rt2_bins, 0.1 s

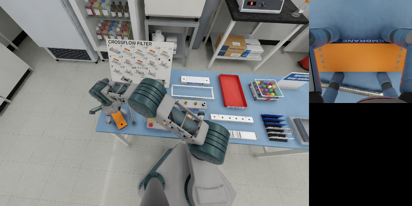R 36 596 21, -1 0 -100, 85 52 0, 96, tips 0 -58 157, 58 0 157, 0 58 157, -58 0 157. Base. Head 43 62. Camera -14 208 744, 34 32 -89, 69 -73 0

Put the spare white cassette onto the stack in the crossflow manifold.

0 128 127 142 128 128 128 102 128 128 128 128 128 128 128 128 128 128 128 128 128 128 128 128 128
